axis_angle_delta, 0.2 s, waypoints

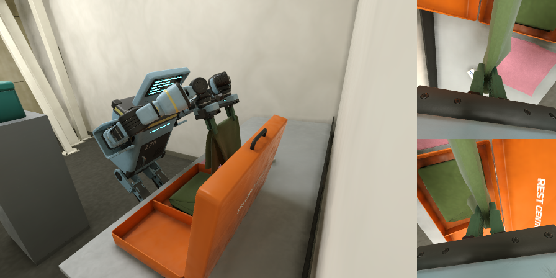R 614 -106 353, 30 0 -95, 95 -1 30, 12. L 611 101 351, 29 0 -96, -96 1 -29, 10. Base. Camera 1056 -844 678, -50 78 -39, 86 51 -7

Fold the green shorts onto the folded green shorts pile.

right position: -0.1 0.0 0.1; gripper: 0.7
left position: -0.1 0.0 0.1; rotation: 0.64 -0.74 -0.20 0.1; gripper: 0.6
base: 0.0 -2.8 0.0
